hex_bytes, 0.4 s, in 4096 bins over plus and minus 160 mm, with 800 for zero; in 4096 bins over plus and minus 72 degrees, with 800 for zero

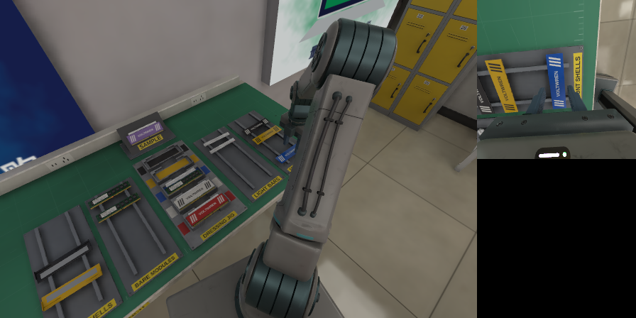R 197 624 607, 0 100 0, 64 0 -77, 44. Base. Camera 673, 0 76 65, 100 0 0

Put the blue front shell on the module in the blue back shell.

81A80481F8008008009AA800800800
